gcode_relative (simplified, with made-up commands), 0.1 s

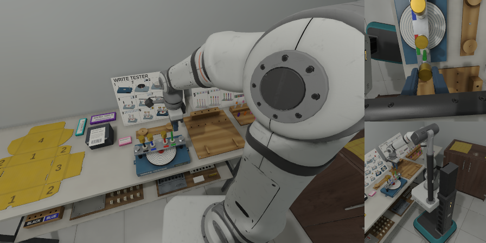R 406 181 1077, 0 0 -100, 96 26 0, 25. Base. Camera 3 150 1544, 68 0 -74, 0 -100 0

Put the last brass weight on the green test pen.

G91 G1 X-1.0 Y3.6 Z-0.7 A0.0 B0.0 C0.0 S17.4
